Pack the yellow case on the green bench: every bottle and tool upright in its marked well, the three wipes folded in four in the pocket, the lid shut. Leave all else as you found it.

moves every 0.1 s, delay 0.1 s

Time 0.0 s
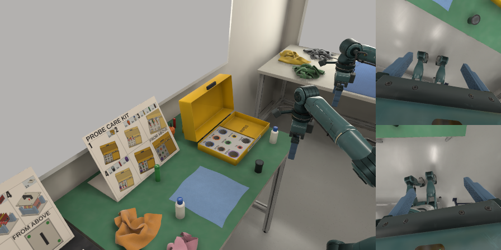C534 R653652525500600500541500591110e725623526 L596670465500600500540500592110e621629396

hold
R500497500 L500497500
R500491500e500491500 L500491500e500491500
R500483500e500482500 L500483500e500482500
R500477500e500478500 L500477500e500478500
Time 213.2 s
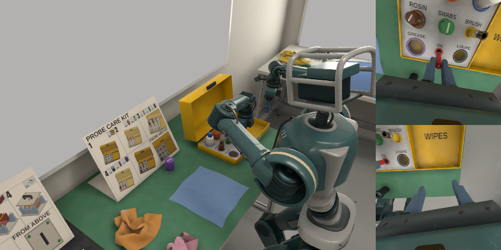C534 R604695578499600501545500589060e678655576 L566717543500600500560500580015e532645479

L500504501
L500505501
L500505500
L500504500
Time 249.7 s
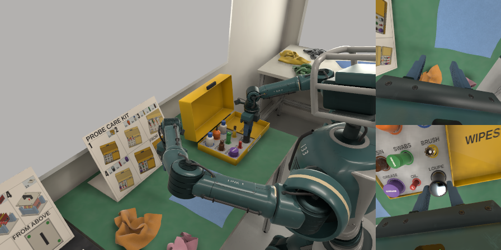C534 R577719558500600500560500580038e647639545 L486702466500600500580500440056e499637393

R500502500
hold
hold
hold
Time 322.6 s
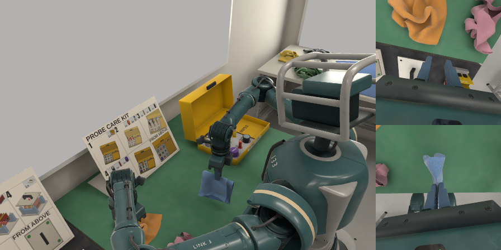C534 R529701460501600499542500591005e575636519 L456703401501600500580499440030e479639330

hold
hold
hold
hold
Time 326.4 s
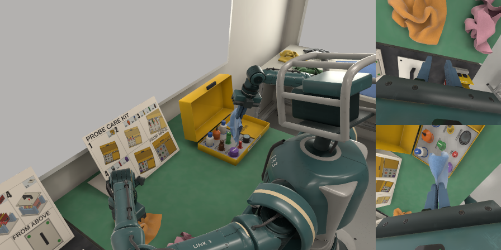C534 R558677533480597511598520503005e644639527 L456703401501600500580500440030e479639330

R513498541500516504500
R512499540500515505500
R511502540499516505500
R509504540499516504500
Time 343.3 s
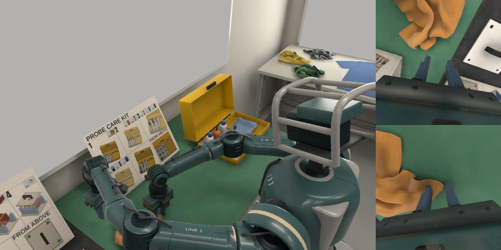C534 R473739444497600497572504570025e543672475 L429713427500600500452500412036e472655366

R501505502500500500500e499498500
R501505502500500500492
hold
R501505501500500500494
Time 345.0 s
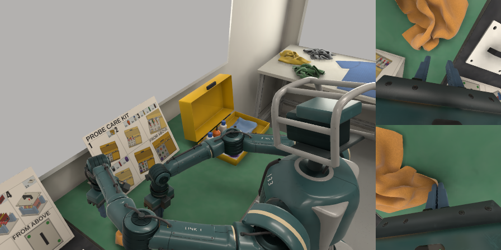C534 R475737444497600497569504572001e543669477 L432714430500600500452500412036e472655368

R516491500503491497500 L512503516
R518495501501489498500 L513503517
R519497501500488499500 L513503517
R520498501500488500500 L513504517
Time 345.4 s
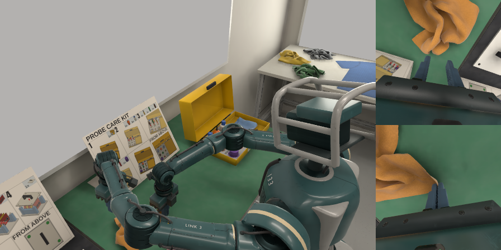C534 R482733443500600500557500582001e545666483 L437715437500600500452499412036e473656372

R519498500500489500500 L513503518501500499500
R518498500500490499500 L513503517
R515498500500491499500 L512506516e502501511
R512499500500492499500 L511510515e502502512
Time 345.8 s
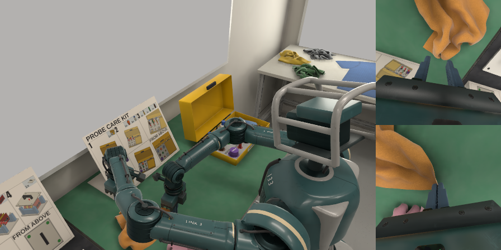C534 R490732443500600500543500590001e548665490 L443717445500600500452501412036e473657377

R508499501500495499500 L509513512e502504508
R505500501500497499500 L507516509
R502500500 L505515507
L504512505
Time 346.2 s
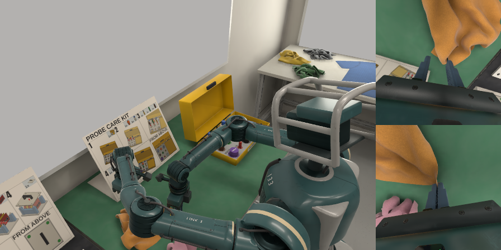C534 R493732444501600500537499593001e549665491 L447723450501600500452500412036e474659381

L502508503
L501504502
hold
hold
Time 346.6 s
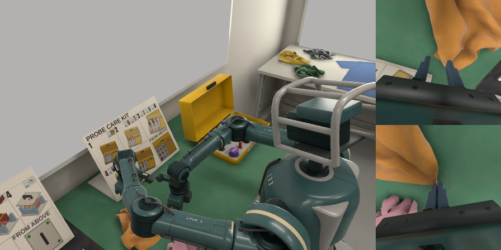C534 R493732443501600500537499593001e549665491 L447726451501600500452500412036e474660382

L500500500
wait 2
L500501500500499500500
L500502502500498500500
L500504504500496500500
L500506505499493501500
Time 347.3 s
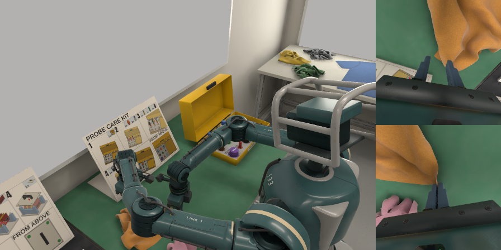C534 R493732443501600500537499593001e549665491 L447727452500600500455500411036e474661383

L499508507499490501500
L498509508499489500500
L499510509499488500500
L499510510499487500500
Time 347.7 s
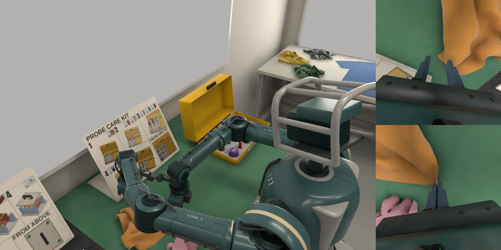C534 R493732443501600500537499593001e549665491 L447730455500600498471498404036e476663388

L499511509499487501500
L499511508500488501500
L499510505500492500500
L499508501500496500500
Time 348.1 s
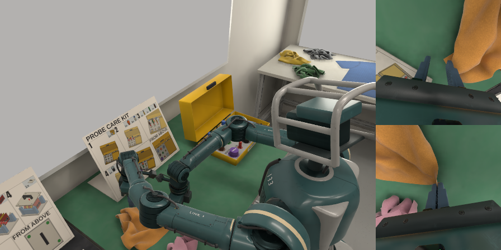C534 R493732443501600500537499593001e549665491 L446735459500600497487497401036e478666394

L500507497
L499505494e498497493
L499502492
L499500492
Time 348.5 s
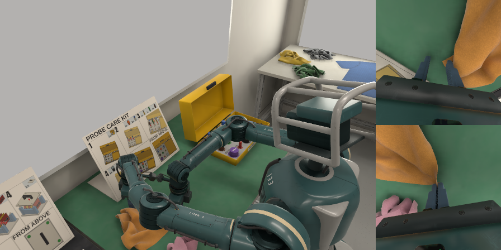C534 R493732444501600500537499593001e549665491 L446737457499600498488497401036e477666392

L499501491
L498500492
L499502494
L500504497
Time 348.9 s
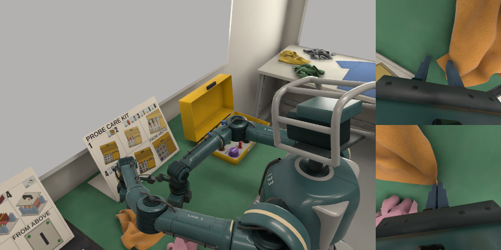C534 R493732443501600500537499593001e549665491 L446738453499600498488498401036e476666388

L500505498
L500504499
L500504500
hold
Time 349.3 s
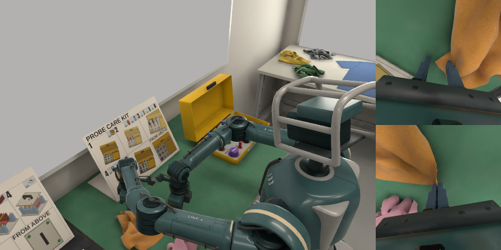C534 R493732443501600500537499593001e549665491 L446738453499600497488497401036e476666388

L500505500
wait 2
L499505499500500500494
L499505498500500500488
hold
L499504498499500500482
L499504497
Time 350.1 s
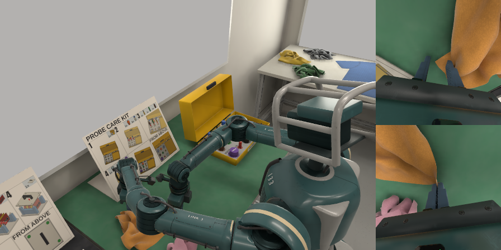C534 R493732443501600500537499593001e549665491 L446738453499600497488497401036e476667389

L499504497499501500477
L499504496
L500504498499500500474
L500504500498500501500
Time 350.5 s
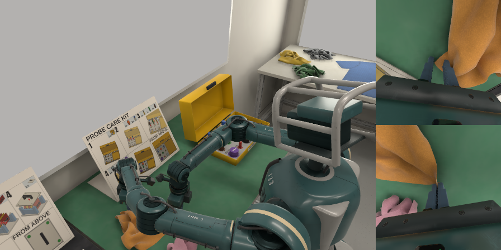C534 R493731443501600500537499593001e549665491 L445738451499600495488495401013e476666388

L501504501498500501500
L501505500497500500500
L501504500497500500500
hold
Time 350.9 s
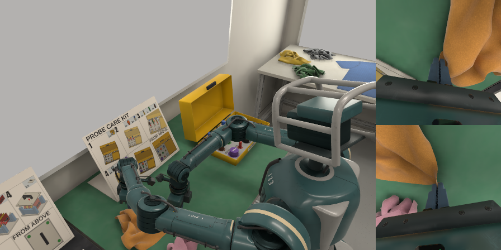C534 R493732443501600500537499593001e549665491 L445738451498600491488491401002e477666390

hold
hold
R500498501500499501500 L501501499
R500495502500498501500 L500497498501498499500
R501489504500495501500 L500489497503496499500
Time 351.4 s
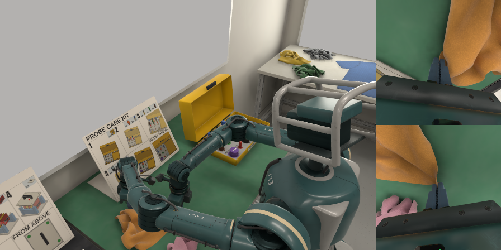C534 R493731444500600500536500593001e549664492 L445738451498600490488490401002e477666390

R502485505500493501500 L500480496504495499500
R503480507499491502500e507487511 L500473495505494498500
R503477510499490503500e509485514 L500469494505492498500e495484482
R503474512499489503500e510486515 L501467494506491498500e496482480
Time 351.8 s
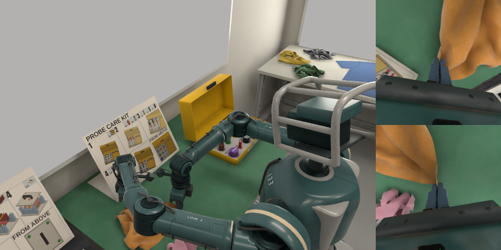C534 R494723447497600499525502597001e552659497 L445729449501600497497497400002e474661382

R504474512499488503500e511486514 L503466495506492498500
R504475512499488503500e511489514 L503468495506492497500
R504475513499489503500e511489513 L504470496506491497500
R504475514500488503500 L505470496505490498500
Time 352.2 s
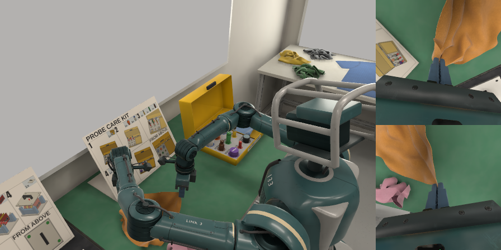C534 R495712452492600497507504600001e558653503 L446714447504600507510506401002e473654373

R506475513501488503500 L507472497504490499500
R508474514502488503500 L510471498504490499500
R510474514501488503500 L513471498503490498500
R512475514501488503500 L516471499503490498500
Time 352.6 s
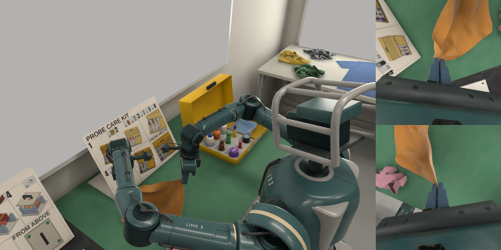C534 R498700458487599496489502599001e564649509 L450701446504599514526512404002e473649367

R514475515501487503500 L518472499503490498500e502486490
R515475515501487503500 L520473499503490498500e503485489
R516477515502488503500 L521475500503489498500
R517480515502488504500 L523478501503490498500
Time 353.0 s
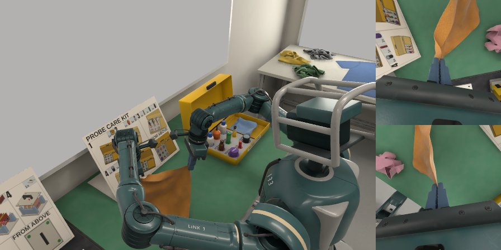C534 R505689465482598494470500595001e573645515 L458689445504598519541516410002e474644362

R517482515501488504500 L524481501503490499500
R517485515501488503500 L524484501503490499500
R517487515502489503500 L524486502503491498500
R518488516502490503500 L526488502503492498500
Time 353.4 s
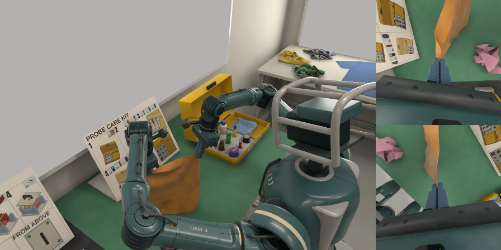C534 R512681472477597493453495588001e583645522 L469681446502597524554519418002e475640359

R519489516502491503500 L528490502503493498500
R521490515502492503500e527498511 L529490503503493498500e504490496
R522491515502492503500 L531490503503493498500
R523491516503491503500 L533491503503493499500
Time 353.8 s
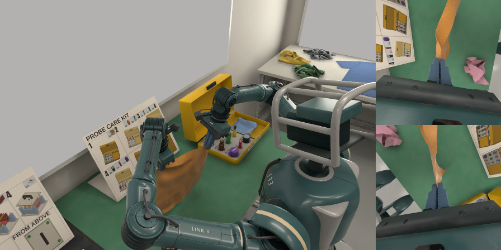C534 R521676478472596493442489581001e595645526 L481676447502596529564521426002e476636358

R524492515503491503500 L534492504503493499500
R526493515502491503500 L536493504503493498500
R527494516502491503500 L538494504503493498500
R527495515502492503500 L538495505503493499500e506486508
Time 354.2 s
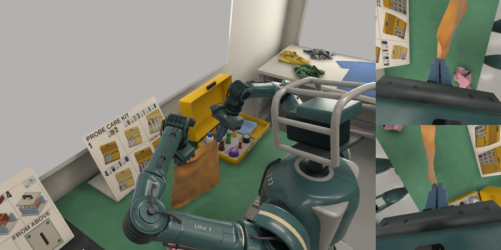C534 R532673485468595492432483572001e609647530 L497673448500594533572523435002e478632360

R526496514502492503500 L537496505503494498500e507485510
R523497512502493502500 L533498504502495498500
R519499510502495502500 L527499503502496499500
R513500507501496501500 L518500503501497499500
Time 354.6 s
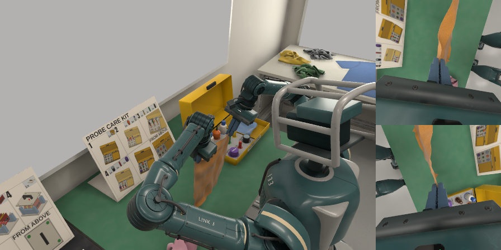C534 R543671491465593492426477563001e622651531 L512671450498593536578524442002e481627364

R508500504 L511500502501498499500
R503500502500499500500
hold
L500500500
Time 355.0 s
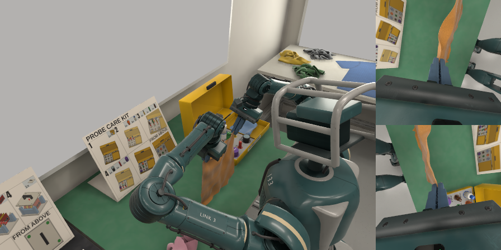C534 R546671493464593491424476561001e625651531 L516671451498593538580524445002e481626365

hold
hold
hold
hold
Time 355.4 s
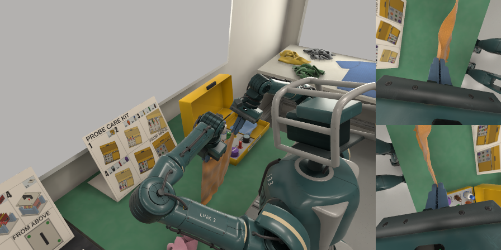C534 R546671493464593491424476561001e625651531 L516671451498593538580524445002e481626365

hold
hold
hold
hold
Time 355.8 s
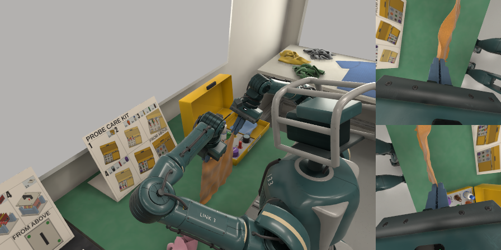C534 R546671493464593491424476561001e625651531 L516671451498593538580524444002e481626365

hold
hold
hold
hold
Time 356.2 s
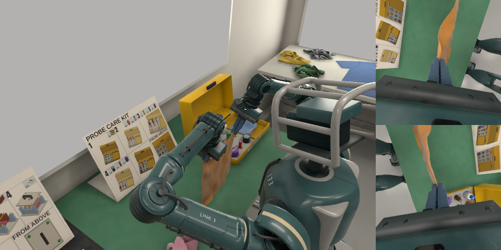C534 R546671493464593491424476561001e625651531 L516671451498593538580524444002e481626365

hold
hold
hold
hold
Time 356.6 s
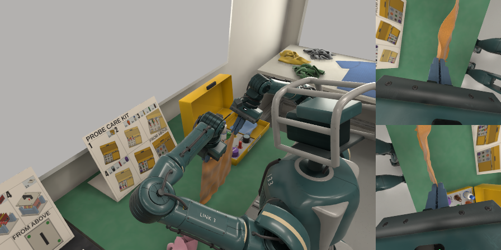C534 R546671493464593491424476561001e625651531 L516671451498593538580524444002e481626365

hold
hold
hold
hold
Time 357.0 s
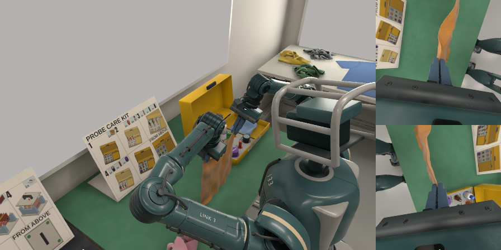C534 R546671493464593491424476561001e625651531 L516671451498593538580524444002e481626365

hold
hold
hold
hold
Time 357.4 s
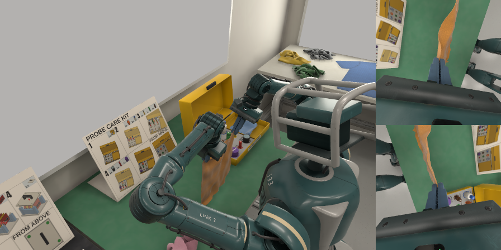C534 R546671493464593491424476561001e625651531 L516671451498593538580524444002e481626365

hold
hold
hold
R501502500 L500502499
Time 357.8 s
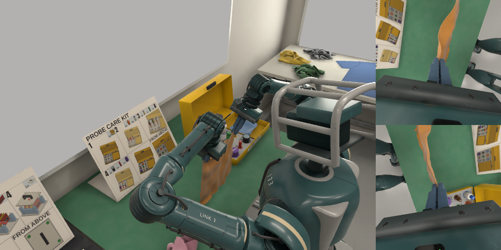C534 R546671493464593491424476561001e625651531 L516671451498593538580524444002e481626365

R502504499 L501504498
R503507499 L502507498
R504510499 L502510497
R504513500 L501513496
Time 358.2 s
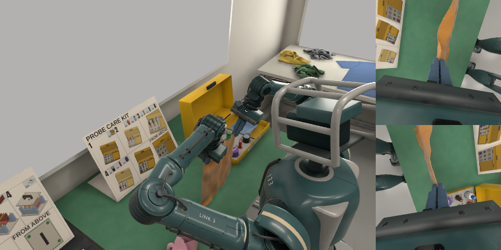C534 R548674492464593491424476561001e627653531 L517674450498593538579525444002e481627365

R503514500 L500515496
R502514500 L500514498
R501513501 L500512500
R497511503 L496511503
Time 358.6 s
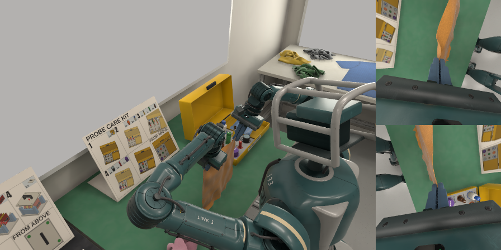C534 R549680493464593492424476561001e630655531 L517680449498593538580524445002e479630364

R492509506 L492510506e499502502
R486508510 L486508510
R483507513e492500501 L483507512
R481507513e490499501 L481507514
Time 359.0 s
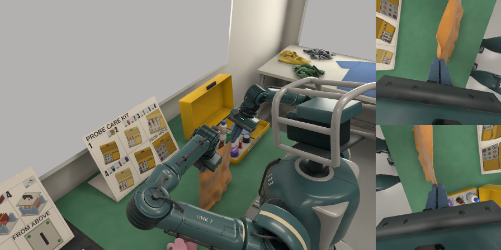C534 R543684497464593491424477561001e627656531 L511684453498593538580524444002e478632366

R480507513 L480507514
R482508513 L482508513
R485509512 L485509512
R486509510 L486510511
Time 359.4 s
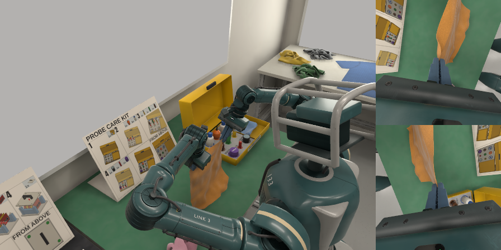C534 R536688502464593491424477561001e623658532 L504688459498593537580524444002e477635369

R486510510 L486510510
R486511510 L487511510
R487511510 L487512510
R487512509 L487512510e499504506
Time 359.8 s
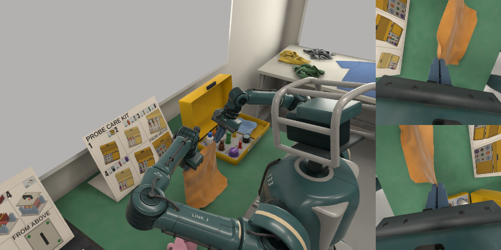C534 R530693507464593492424476561001e619660532 L498693463498593537579524444002e476639372

R487513509 L487512510
R487513509 L487513509
R487513509 L487514509
R488514509 L488514509
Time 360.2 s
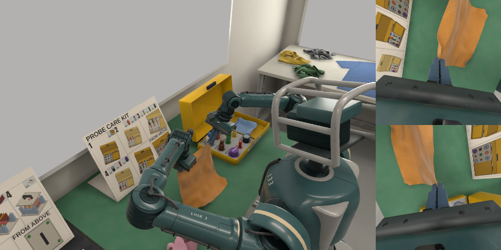C534 R524699511464593492424476561001e615662532 L492699467498593537579524444002e475642374

R488515509 L488515509
R488514509 L488515509
R489514508 L489515508
R491513506 L491512506
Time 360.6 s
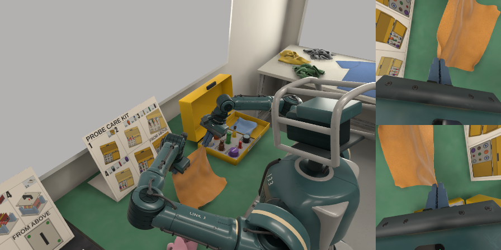C534 R519706515464593492424476561001e611665532 L487706471498593537579524444002e475646378

R493510505 L493510505
R496507503 L496507504
R497504502500499501500 L498505502
hold
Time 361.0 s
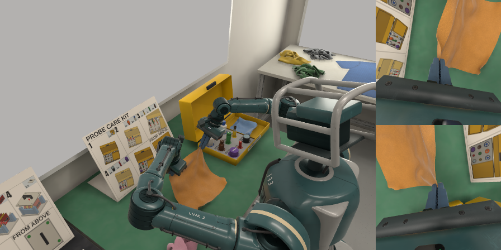C534 R517709517464593492424476560001e610666532 L485709473498593538579524444002e475649379

R500500500500500500500
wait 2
R500500500
hold
R501500499
R502500498500499500500 L502500498500501501500
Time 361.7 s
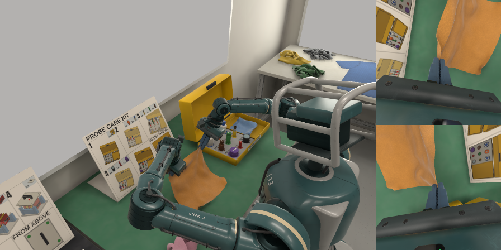C534 R517709516464593492424476560001e610666532 L485709473498593538579524444002e475649379

R503500496501498501500 L504500496500502501500
R505500494502497501500 L505500494501503502500
R507501492502496501500e508496501 L506501492501504503500
R509502491502495502500 L508502491501504503500e500494493
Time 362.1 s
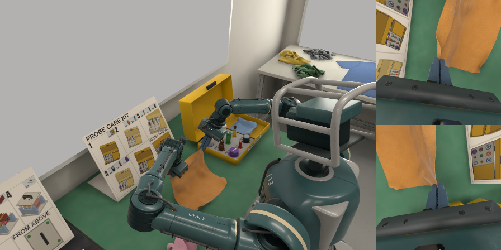C534 R519709514463593492422474557001e612665532 L487709470497592539576527441002e474648376

R509501491502494502500 L509502491500505503500e500495494
R509502491503494501500 L509502490500505503500e499499492
R508503491503494502500 L508504490501505503500e499500492
R508504490502495502500 L508503491501506503500
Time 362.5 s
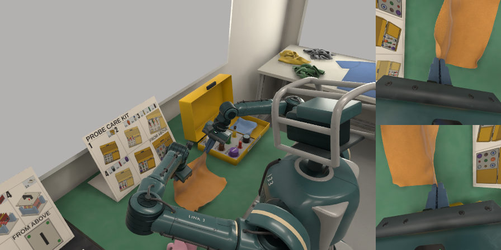C534 R522710510461592493418469548001e616666532 L491710466495592540570532436002e474647373

R509505490502494502500 L508504491501506503500
R509506491503494503500 L507506491502506504500
R508507491503494504500 L508508490503506504500
R508509491503493503500 L509509491503506504500
